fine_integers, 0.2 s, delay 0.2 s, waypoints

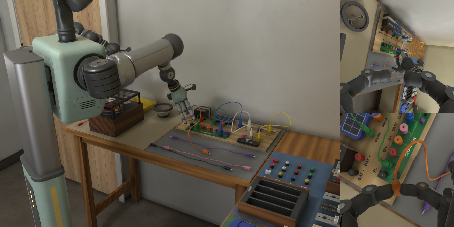R 637 57 123, 44 -14 -89, -58 -80 -17, 6, tips 0 -14 128, 23 79 145, 0 10 130, -23 79 145. L 479 344 342, 68 -48 -56, 35 -46 82, 16, tips 0 18 129, 23 -102 129, 0 -16 131, -23 -103 129. Base. Camera -369 -1285 849, 51 76 -40, 83 -56 -3
63707,5736,12346,-28696,9913,-7414,632,0,-1376,12842,2303,7895,14461,0,1025,13034,-2303,7912,14472,47851,34372,34214,20715,8493,6436,1625,0,1797,12878,2303,-10228,12907,0,-1597,13054,-2303,-10265,12909,0,0,0

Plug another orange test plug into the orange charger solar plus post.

70319,1232,10346,-28963,7210,-14247,0,0,-19,11941,2303,7806,14504,0,-1075,11532,-2303,7732,14542,47875,34369,34200,20757,8543,6392,1635,0,1855,12841,2303,-10249,12888,0,-1586,13062,-2303,-10296,12890,91,-22,4
